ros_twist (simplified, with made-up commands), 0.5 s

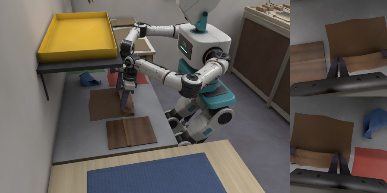R 544 18 42, 22 0 -98, -2 -100 0, 8. L 547 211 41, 22 0 -97, -2 -100 0, 7. Base. Camera 657 1172 756, -19 -80 -56, -97 22 1

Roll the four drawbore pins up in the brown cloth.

right_twist: {linear: {x: -0.049, y: 0.002, z: 0.041}, angular: {x: 0.00, y: 0.00, z: 0.00}}
right_gripper: {position: 0.006}
left_twist: {linear: {x: -0.050, y: 0.002, z: 0.042}, angular: {x: 0.00, y: 0.00, z: 0.00}}
left_gripper: {position: 0.006}
cmd_vel: {linear: {x: 0.000, y: 0.000}, angular: {z: 0.000}}
